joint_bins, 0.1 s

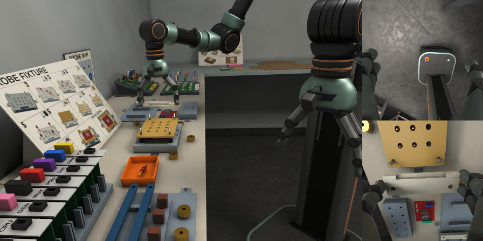R joints 15 20 88 19 -103 42, 493 -361 112, 0 0 -100, 73 -68 0, 107, tips 0 -64 146, 12 60 147, -12 60 147. L joints 13 -10 93 -10 -106 89, 484 182 114, 0 0 -100, 0 -100 0, 126, tips 0 75 145, 12 -74 147, -12 -74 147. Torso joints 880. Base. Camera 941 364 348, -56 -75 -35, -79 61 -5

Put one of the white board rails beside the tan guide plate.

130 122 123 122 131 127 186 128 128 128 128 128 128 128 128 128 128 128 128 128 128 128 255 128 128 128 128 128 128 128 128 128 128 128 128 128
